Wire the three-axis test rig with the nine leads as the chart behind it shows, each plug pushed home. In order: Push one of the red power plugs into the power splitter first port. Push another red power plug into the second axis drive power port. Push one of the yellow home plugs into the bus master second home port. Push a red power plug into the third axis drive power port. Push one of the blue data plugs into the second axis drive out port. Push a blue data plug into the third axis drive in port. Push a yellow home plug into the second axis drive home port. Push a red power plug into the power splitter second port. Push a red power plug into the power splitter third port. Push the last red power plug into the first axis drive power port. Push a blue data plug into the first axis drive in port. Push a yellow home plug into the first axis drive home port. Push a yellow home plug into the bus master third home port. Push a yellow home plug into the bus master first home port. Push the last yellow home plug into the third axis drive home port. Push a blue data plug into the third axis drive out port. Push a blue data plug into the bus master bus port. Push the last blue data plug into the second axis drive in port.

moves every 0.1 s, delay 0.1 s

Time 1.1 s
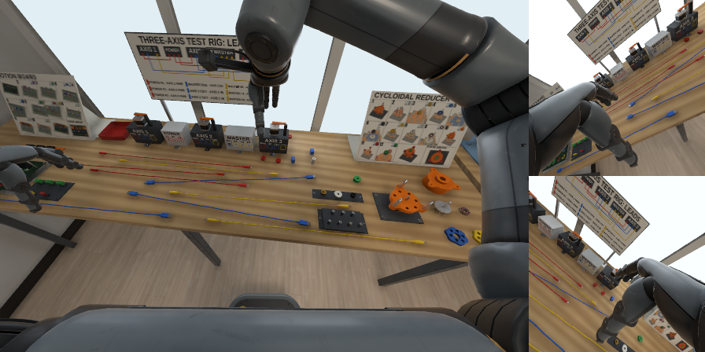C551 R495562349500600501501499600096t517487622i529606624m506607625r482607621e582531308 L376583314499600501499501400096t517513622i529394623m506393625r482393621e386599229

hold
R500503500 L500503500
R500510500e500509500 L500509500e500509500
R500518500e500518500 L500517500e500518500
R500523500e500523500 L500523500e501523499
R500523500e501522500 L500524500e501522498
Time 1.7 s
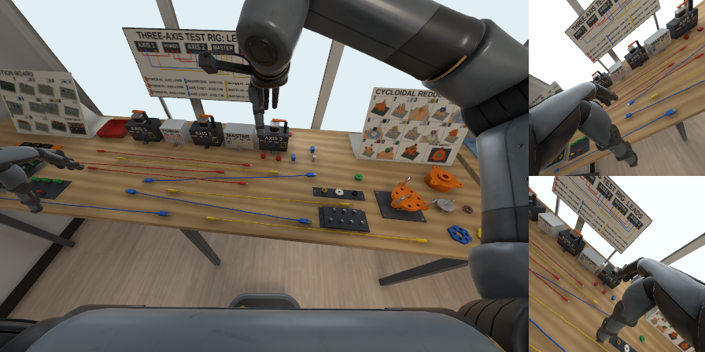C551 R495563349500600501501499600096t517487622i529606623m506607625r482607621e582532308 L376584314499600501499501400096t517513622i529394623m506393625r482393621e387600228

R500521500e500521500 L500521500e500521500
R501514500e500518500 L501514500e497518503
L501506500
R500501500 L500501500
hold
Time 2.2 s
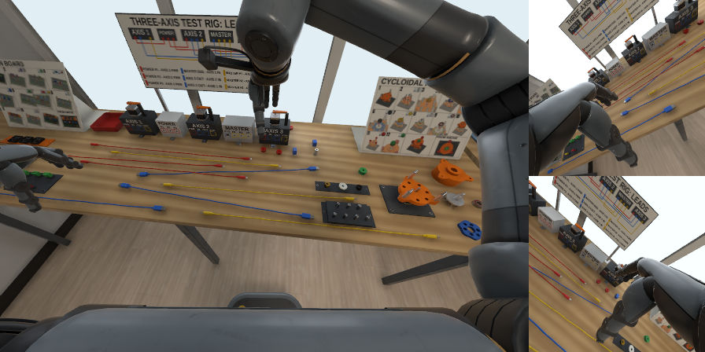C551 R495561349500600501501499600096t517487622i529606623m506607625r482607621e582531308 L376583314499600501499501400096t517513622i529394623m506393625r482393621e386599229

R500501499
hold
R503500500500501500500
R511501498500503501500
R522502495499507501500
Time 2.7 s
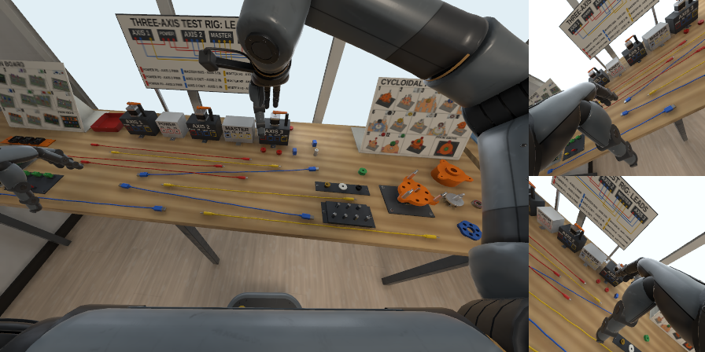C551 R497562348499600501503499600096t517487622i529606623m506607625r482607621e584532307 L376583314499600501499501400096t517513622i529394623m506393625r482393621e387599229

R536503492498511502500
R546503490498514503500
R554504488498517503500
R558504487497518503500
R561504487497519504500
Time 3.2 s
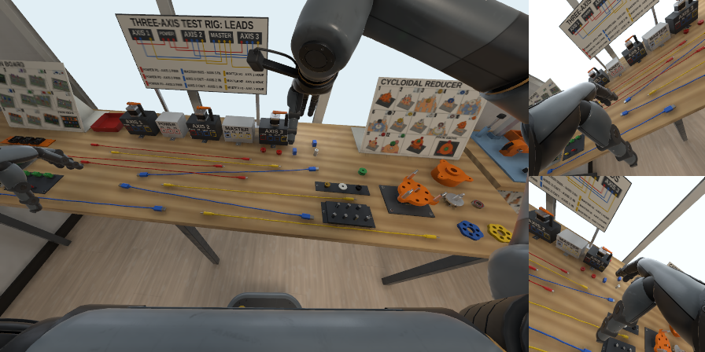C551 R521564343493600498529504596096t517487622i529606623m506607625r482607621e601533295 L376583314499600501499501400096t517513622i529394623m506393625r482393621e386599229

R561504487497519503500
R561504487497519503500
R560504487497519503500
R561505487497520503500
R561505487497519503500
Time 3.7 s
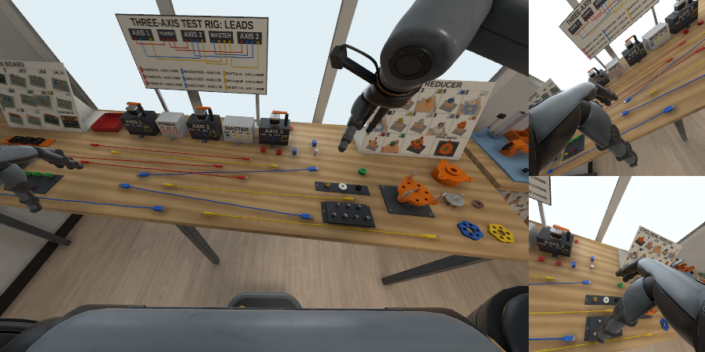C551 R554567336485599497561511579096t517487622i529606623m506607625r482607621e618530267 L376583314499600501499501400096t517513622i529394623m506393625r482393621e386599229

R560504487497519504500
R560504487497519504500
R560504487497519503500
R558504488497518503500
R549503490498516502500
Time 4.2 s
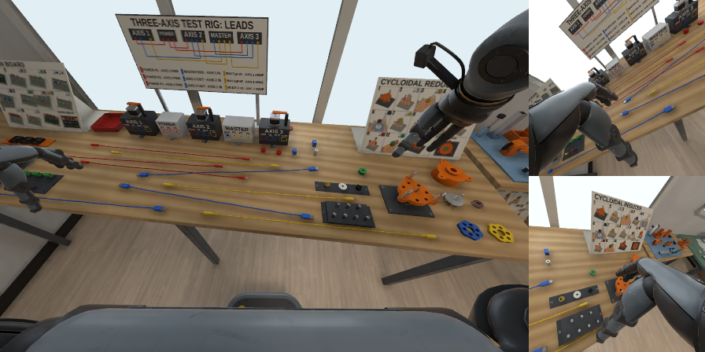C551 R586569329477597499583520553096t517487622i529606623m506607625r482607621e618521238 L376583314499600501499501400096t517513622i529394623m506393625r482393621e386599229

R538503492498512502500e495495480 L500500500
R525502494499508501500
R515501497499505500500
R507501499
hold
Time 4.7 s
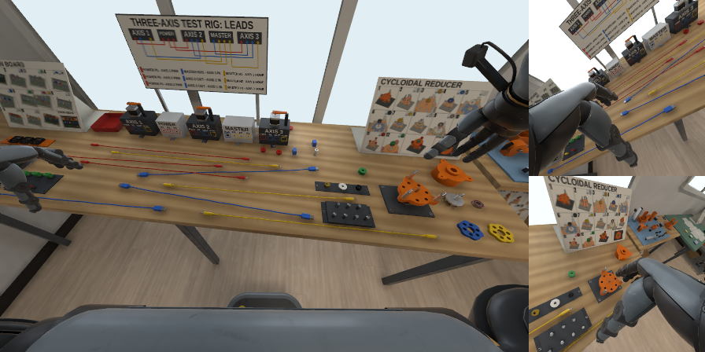C551 R598570326475597500589523540096t517487622i529606623m506607625r482607621e616519231 L376583314499600501499501400096t517513622i529394623m506393625r482393621e386599229

R500500500500500500500
hold
B502500498
B511500488
B526499470
L501501505 B540498452
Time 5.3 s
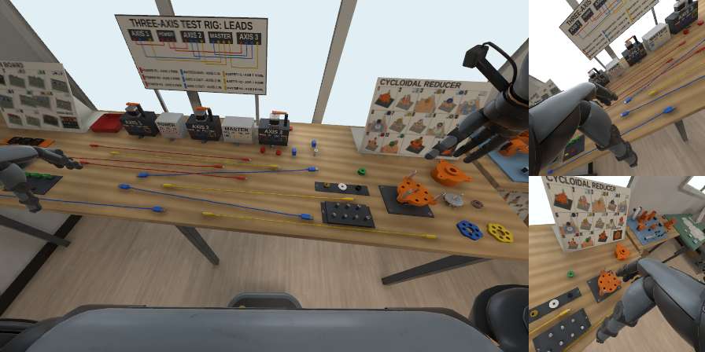C551 R598569327475597501589522540096t517487622i529606623m506607625r482607621e617519233 L376583314499600501499501400096t517513622i529394623m506393625r482393621e387600234

R502504506 B547498444
B545498448
B536498459
B520499478
R499496494
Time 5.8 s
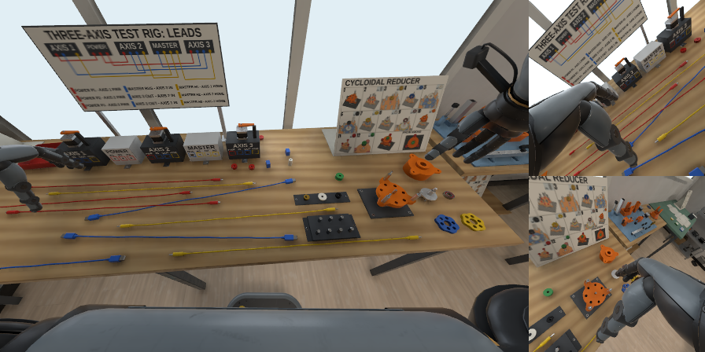C551 R598570326475597499589523540096t517487622i529606623m506607625r482607621e616519229 L376583314499600500499500400096t517513622i529394623m506393625r482393621e386599228

L498499493
hold
hold
R501502503
hold
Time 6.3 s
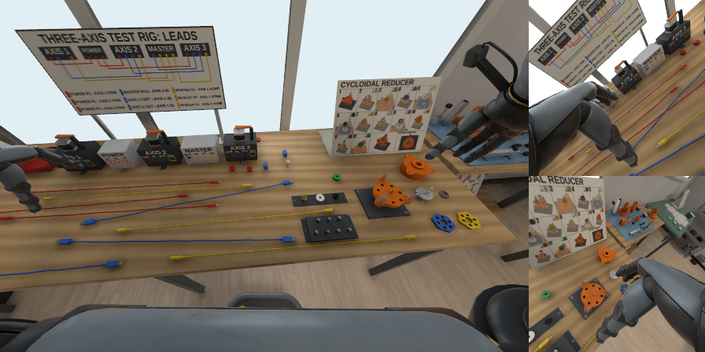C551 R598570326475597500589523540096t517487622i529606623m506607625r482607621e616519231 L376583314499600501499501400096t517513622i529394623m506393625r482393621e386599229

hold
hold
hold
hold
L501500501
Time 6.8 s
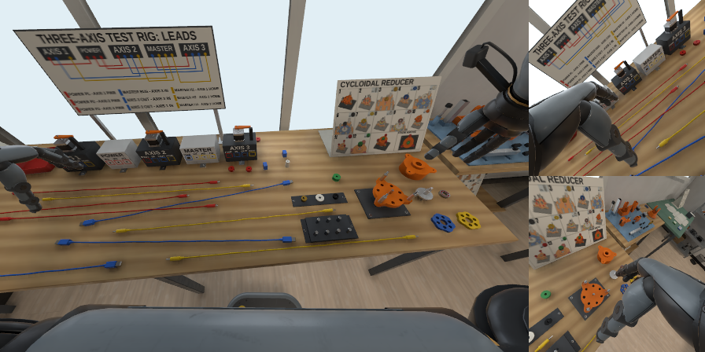C551 R598570326475597500589523540096t517487622i529606623m506607625r482607621e616519231 L376583314499600501499501400096t517513622i529394623m506393625r482393621e386599229

L501499503501501501500
L501499506502501502500
L503498511503502503500
L505497516505504504500e496496501
L506496520506505505500e495494500
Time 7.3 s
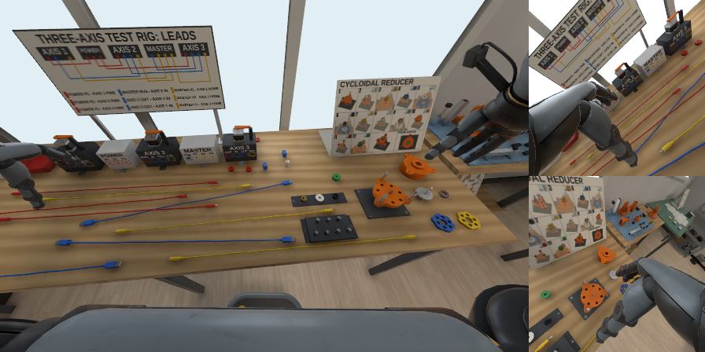C551 R598570326475597500589523540096t517487622i529606623m506607625r482607621e616519231 L377582318496600504497504400096t517513622i529394623m506393625r482393621e385599230

L508496523507505507500e495494501
L511495527509506508500e496495503
L513495530511508509500e495494503
L516494532512510510500e494493503
L521493534513511511500e494492504
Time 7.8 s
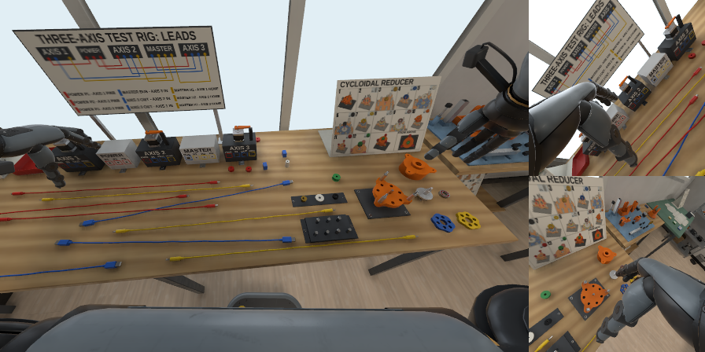C551 R598570326475597500589523540096t517487622i529606623m506607625r482607621e616519231 L382580332484596521483518403096t517513622i529394623m506393625r482393621e382595231

L525493535514513512500e494491504
L529493535515515514500e493490504
L534493535517517516500e493489507
L538491536518519520500e491486508
L541490536520523527500e490482512
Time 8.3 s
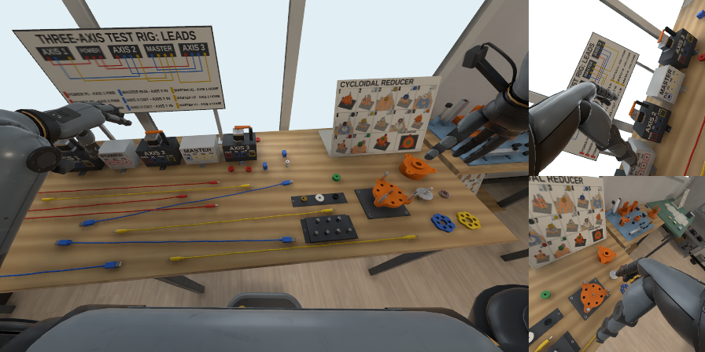C551 R598570326475597500589523540096t517487622i529606623m506607625r482607621e616519231 L397575352470581551451533419096t517513622i529394623m506393625r482393621e378588235

L542489535521526537500e488478515
L542489533523527547500e488474519
L543490528524528553500e489470520
L547494521525530557500e490466519
L549502512525532559500e491463516
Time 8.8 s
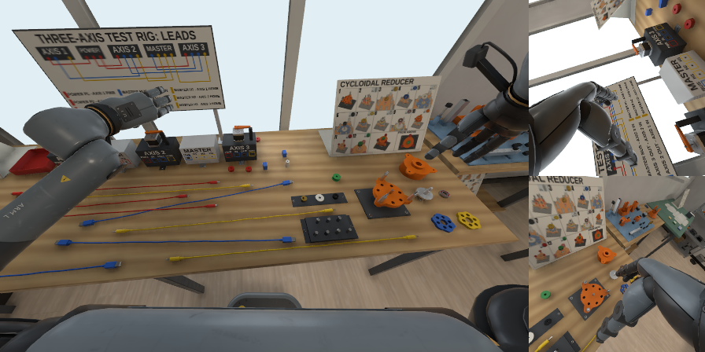C551 R598570326475597500589523540096t517487622i529606623m506607625r482607621e616519231 L420568370463522590407496463096t517513622i529394623m506393625r482393621e371573245

L550514502524535561500
L548527490523538561500
L541540478522541561500
L532547468521543560500
L525539463521544556500
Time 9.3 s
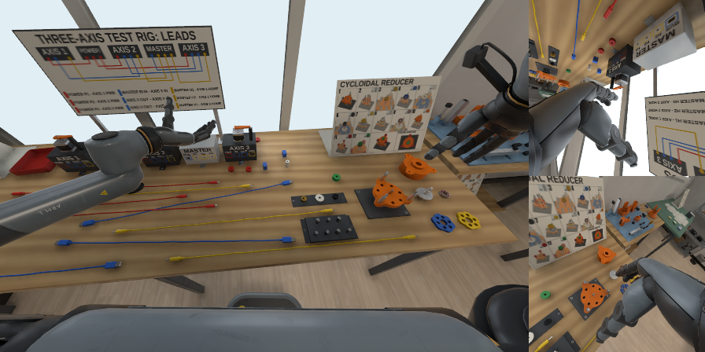C551 R598570326475597500589523540096t517487622i529606623m506607625r482607621e616519231 L447579366538474589451413495096t517513622i529394623m506393625r482393621e369552251

L521520466522541548500
L517501472521535539500
L512493478520531533500e505473501
L506493481519528531500e505475499
L499495482518525530500e504479494
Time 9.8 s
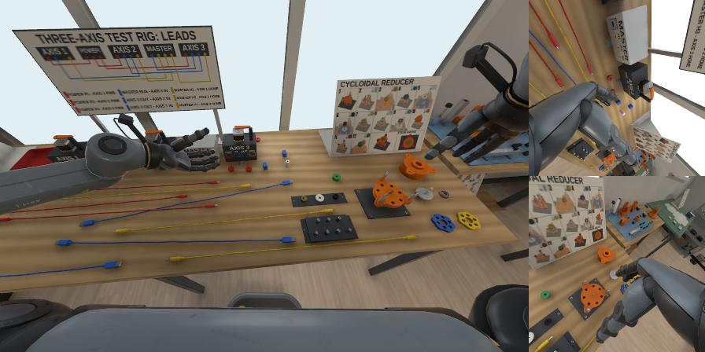C551 R598570326475597500589523540096t517487622i529606623m506607625r482607621e616519231 L458586349593503537516407467096t517513622i529394623m506393625r482393621e371535252

L491498484517523530500e504481491
L485500486515522529500
L480500488514519528500
L476501490512517527500e503489486
L474500492511515526500e502493486
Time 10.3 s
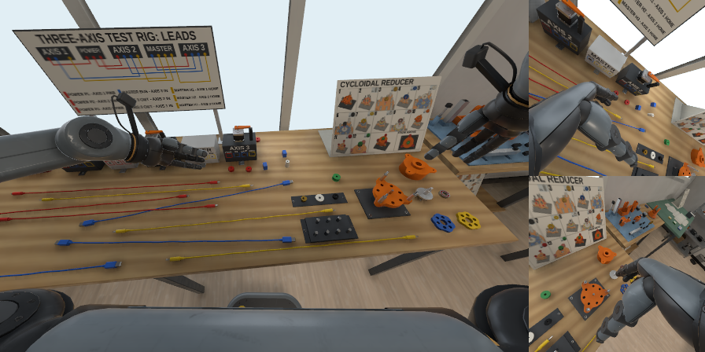C551 R598570326475597500589523540096t517487622i529606623m506607625r482607621e616519231 L451588340588547508540438432096t517513622i529394623m506393625r482393621e374526245

L471498494510514526500e502495485
L470498495508512524500e502496485
L470498496507510522500e501499485
L471497497506508520500e501500486
L473497497505507518500e501501487
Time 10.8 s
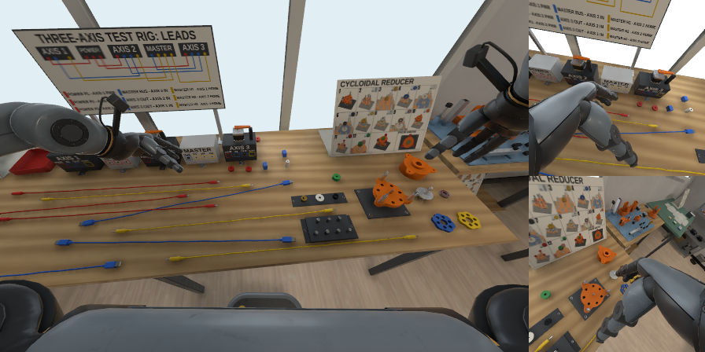C551 R598570326475597500589523540096t517487622i529606623m506607625r482607621e616519231 L434588337560580502543470415096t517513622i529394623m506393625r482393621e374525237

L474497497504506516500e501502488
L476497498504505515500e500503489
L478497498503504513500e500504491
L482497498502503511500e500504492
L484497499502502509500e501503494
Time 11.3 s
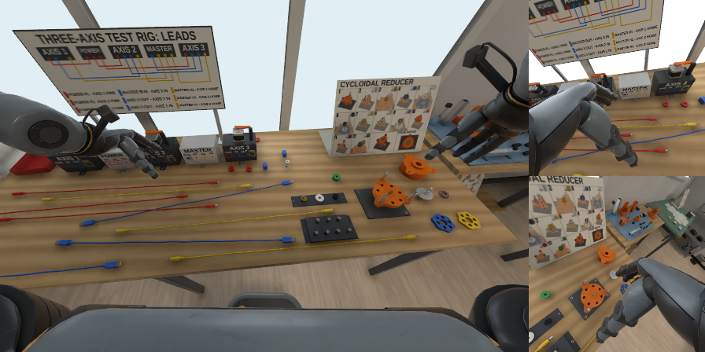C551 R598570326475597500589523540096t517487622i529606623m506607625r482607621e616519231 L420587336536593504541488410096t517513622i529394623m506393625r482393621e375527232

L488497499501502507500e500503495
L490498499501501506500e500503496
L493499500501501504500e500502497
L496499500
L499499500500500501500
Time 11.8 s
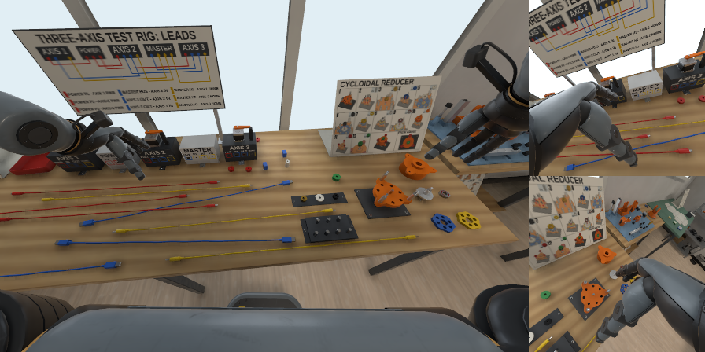C551 R598570326475597500589523540096t517487622i529606623m506607625r482607621e616519231 L414586335526596505539494408096t517513622i529394623m506393625r482393621e375527230

L500500500
hold
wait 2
Lm500507500r500502500
Lm500533495r502520501
Li500501500m500556474r504551488
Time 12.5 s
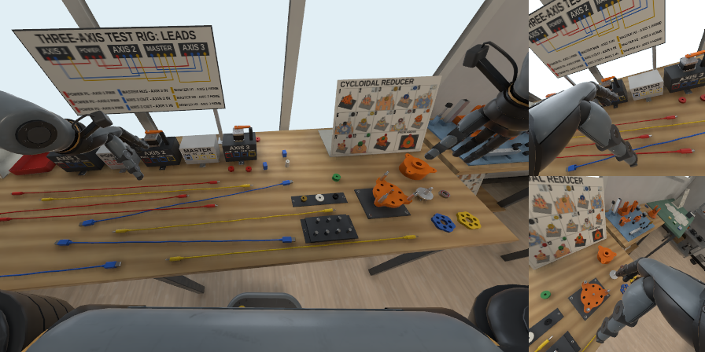C551 R598570326475597500589523540096t517487622i529606623m506607625r482607621e616519231 L414586335525597505539495408096t517513622i529394623m506397625r482394621e375527230

Lm500553458r505563459
Lm500531460r503545448
Lr501518458
Lm500503491
Lm500501494r500500494
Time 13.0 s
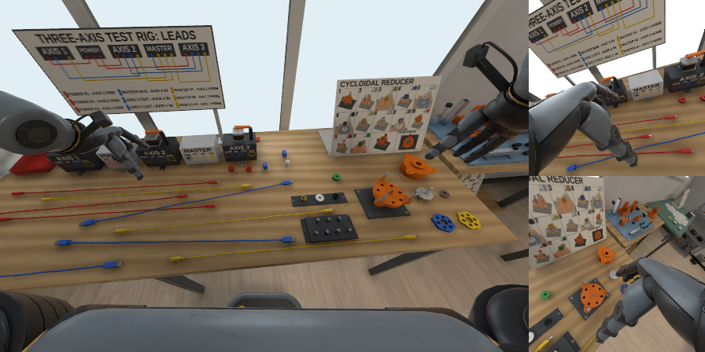C551 R598570326475597500589523540096t517487622i529606623m506607625r482607621e616519231 L414586335525597505539495408071t517513622i529395624m506456580r487460570e375527230

L500501500t500497501i499508502m500500496
L500510501t500492502i499513502
L499521502t500489502i499516499
L498534504t500490501i499512496
L497545505t500490498i500510490
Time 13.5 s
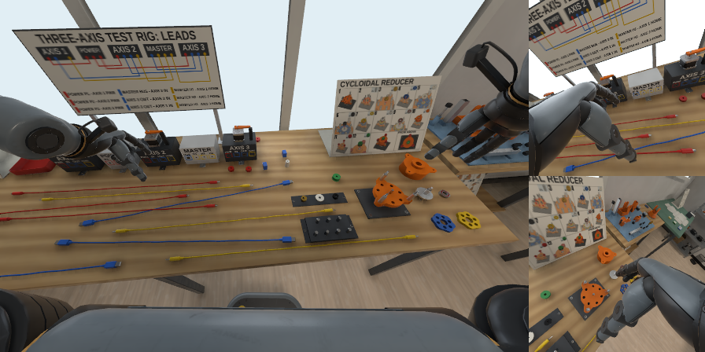C551 R598570326475597500589523540096t517487622i529606623m506607625r482607621e616519231 L414592336525597505539495408054t517504624i527410624m506456575r487460567e374527233

L498554506t500490493i499511485
L498557506t500489488i499510488
L498550505t500488485i499510493
L498540504t500489489i499510498
L499526503t500489495i500505500
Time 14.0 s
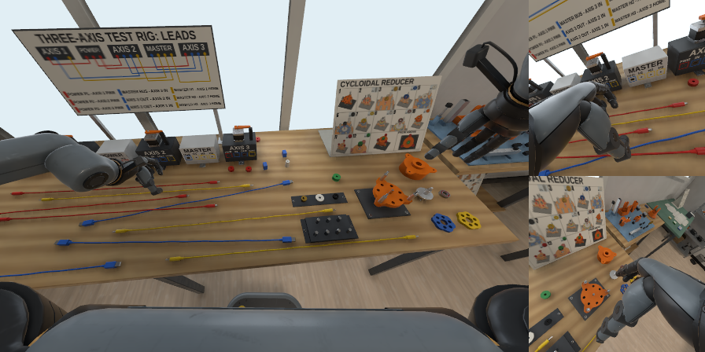C551 R598570326475597500589523540096t517487622i529606623m506607625r482607621e616519231 L413619339526596505539494408029t517487611i526427609m506456575r487460567e373529247

L499516501t500490498i500505500
L500507500t500495499i500502499m500500499
Lt501491497i499511495m500500497r500500498
Lt500501500i500502500m500500499r500500499
Lt500499501m500500501
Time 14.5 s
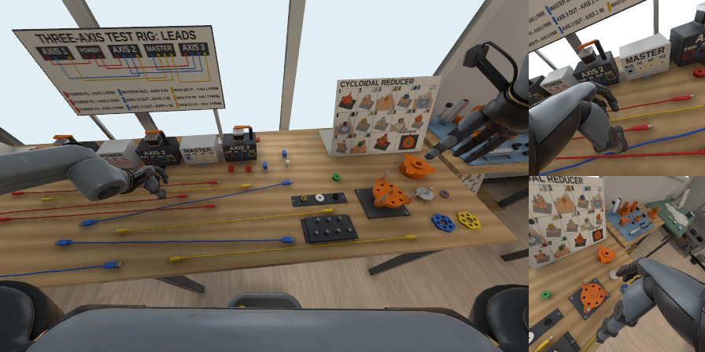C551 R598570326475597500589523540096t517487622i529606623m506607625r482607621e616519231 L413625340526596505539494408011t518474606i525437606m506456574r487460566e372530250

Lt499500502r500500501
Lt500492498i499508497m500500499r500500499
Lt500499500i500500501m500500501r500500501
Lm500500501
L500501500t500500501i500497502m500500501
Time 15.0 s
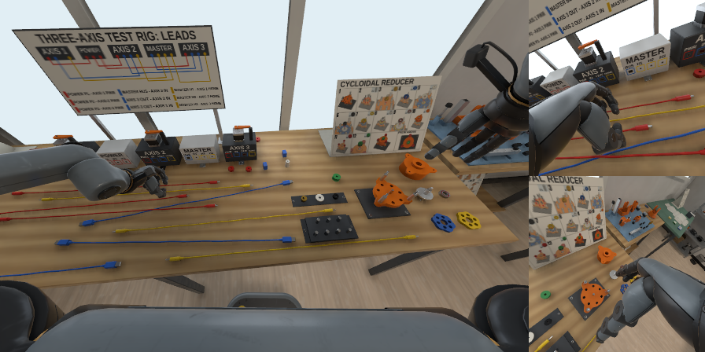C551 R598570326475597500589523540096t517487622i529606623m506607625r482607621e616519231 L413625340526597505539494408007t517471607i525438608m506456575r487460566e372530250

L502507500t500499500i500503500m500500499r500499500
L505514500500499500500i500501500m500500499
L508520500t500497499i500504499r500500499
L509522500500499501500t500499500i500499500r500501500e501505520
L507520500500499501500e502504519
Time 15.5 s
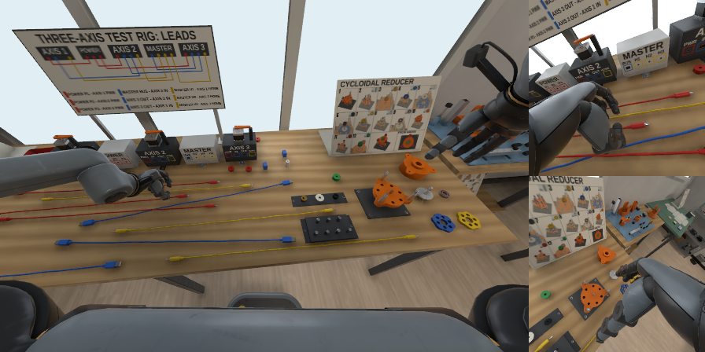C551 R598570326475597500589523540096t517487622i529606623m506607625r482607621e616519231 L415632340526596505540494409006t518470607i525439609m506456574r487459566e373533257

L505515501
L503509500
hold
hold
hold
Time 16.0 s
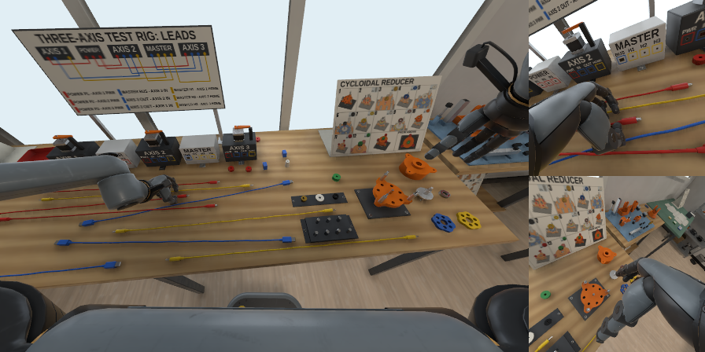C551 R598569326475597500589523540096t517487622i529606623m506607625r482607621e616519231 L417637340525597506541495409007t517470607i525437609m506456574r487460567e373534261

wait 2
L500502500
L500504500
L500505500
L500505500
L500505500
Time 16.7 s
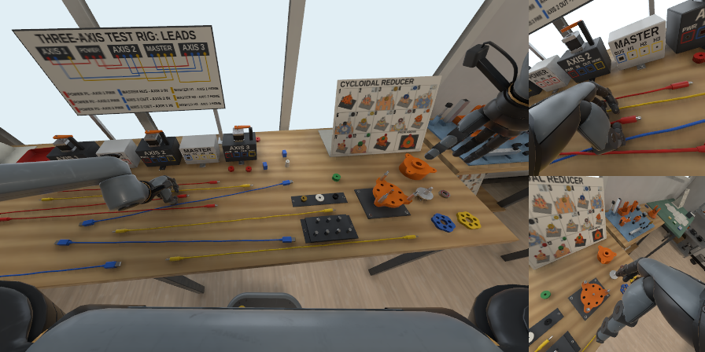C551 R598570326475597500589523540096t517487622i529606623m506607625r482607621e616519231 L417639340525597506541495409007t517470607i525437609m506456574r487460567e373535262

L500505500
L500505500
L500505499
L500506499r500499500
L500499500
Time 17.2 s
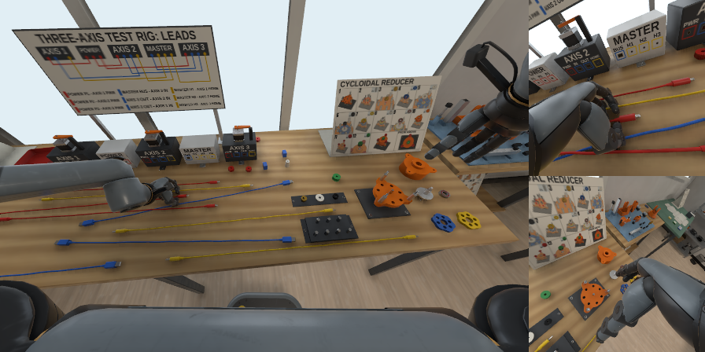C551 R598570326475597500589523540096t517487622i529606623m506607625r482607621e616519231 L417641340525597506541495409007t518470607i525437608m506456574r487460567e373535263

L500499499
Li500500501
hold
hold
hold
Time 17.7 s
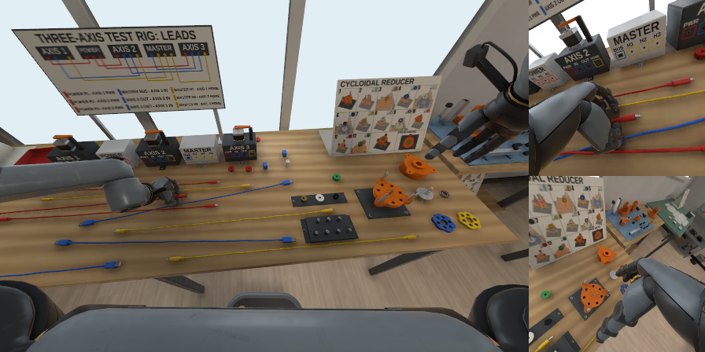C551 R598570326475597500589523540096t517487622i529606623m506607625r482607621e616519231 L417641340525597506541495409007t517470607i525437609m506456574r487459567e373535263

L505501500
L510501501i500500499
L509501500
L504501500
hold
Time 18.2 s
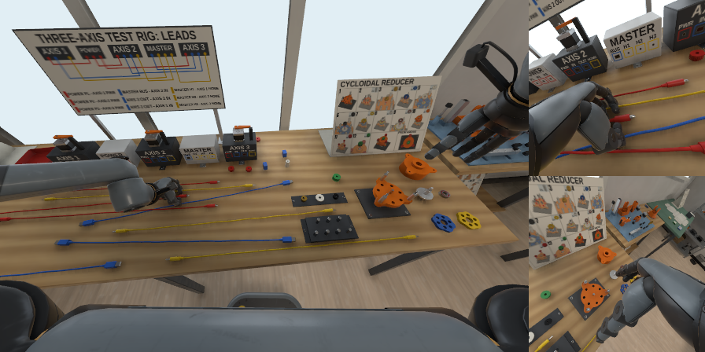C551 R598570326475597500589523540096t517487622i529606623m506607625r482607621e616519231 L420641340525597506541495409007t517470607i525437609m506456574r487459567e374536264

Li500501500
Lt500498500i500502500
L501501500t500496500i500504500
L502501500i500504500
Lt500497500i500505500
Lt500498500i500505500
